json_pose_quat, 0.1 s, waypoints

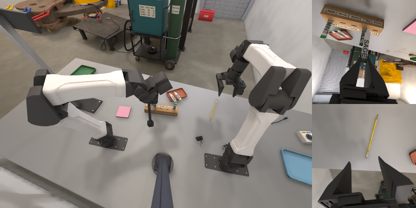R 396 -297 121, -4 -2 -100, -9 100 -2, 75. L 263 101 153, 70 3 -71, -5 100 -1, 15. Camera -89 13 634, 56 11 -82, 19 -98 0
{"right": {"position": [0.396, -0.297, 0.121], "rotation": [0.018, 0.047, -0.999, 0.012], "gripper": 0.075}, "left": {"position": [0.263, 0.101, 0.153], "rotation": [0.381, -0.023, 0.924, 0.006], "gripper": 0.015}}

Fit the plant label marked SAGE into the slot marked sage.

{"left": {"position": [0.281, 0.126, 0.142], "rotation": [0.378, -0.021, 0.925, 0.007], "gripper": 0.013}}
